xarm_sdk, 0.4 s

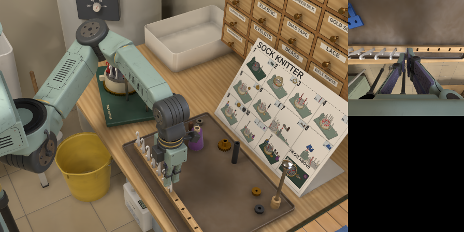R 549 -149 88, 0 0 -100, 4 -100 0, 3. Base. Camera 195 -811 1016, 35 64 -68, 88 -47 2
arm.set_servo_cartesian([549.5, -148.9, 88.1, 180.0, 0.2, 2.0])
arm.set_gripper_position(24)
base.move(0.0, 0.0, 0.0)

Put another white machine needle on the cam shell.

arm.set_servo_cartesian([549.5, -148.9, 92.7, 180.0, 0.1, 2.0])
arm.set_gripper_position(0)
